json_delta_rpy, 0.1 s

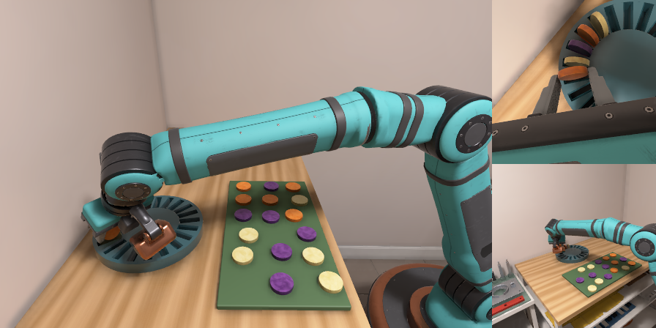R 1004 56 77, 43 -36 -82, -64 -77 0, 42. Base. Camera 757 515 455, -5 -89 -45, -100 5 1

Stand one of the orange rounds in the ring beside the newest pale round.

{"arm": {"position": {"x": -0.2, "y": 0.4, "z": -6.4}, "rotation": {"roll": -0.4, "pitch": -0.4, "yaw": 0.2}, "grip": 0.36}}
